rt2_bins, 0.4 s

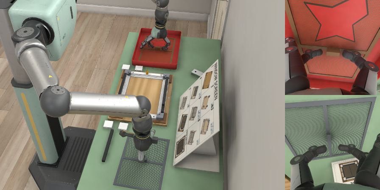R 541 -384 895, 1 14 -99, 4 99 14, 26, tips 0 -23 129, 23 103 129, 0 21 131, -23 102 129. L 497 405 855, -7 -3 -100, 100 -1 -7, 45, tips 0 32 129, 23 -93 137, 0 -31 131, -23 -94 136. Base. Camera 670 -1199 2025, -12 71 -69, 99 16 0

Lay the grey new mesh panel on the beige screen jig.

0 129 126 108 128 128 128 202 128 128 128 128 128 128 128 128 128 128 128 128 128 128 159 128 128 128 174 128 125 128 128 123 124 128 133 128 128 126 126 128 128 128
